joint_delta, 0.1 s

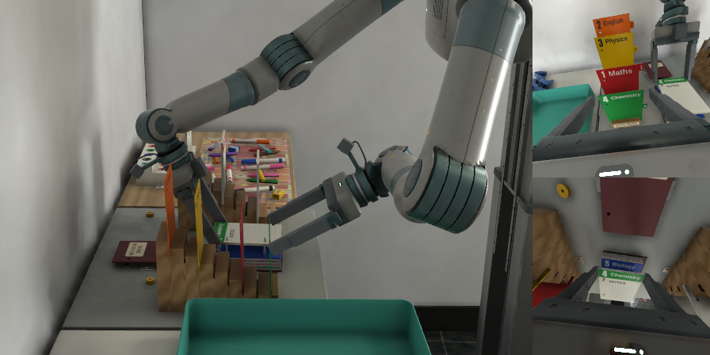R joints 50 -4 -58 38 57 -99 39, 563 5 71, -47 2 -88, -5 -100 0, 104. L joints 25 45 -96 127 -39 -86 98, 441 192 149, 87 -1 -50, -1 -100 0, 128. Torso joints 902. Base. Camera 477 1567 760, -1 -94 -34, -100 1 1

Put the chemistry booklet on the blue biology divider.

R491498495493488525495492 B500500500
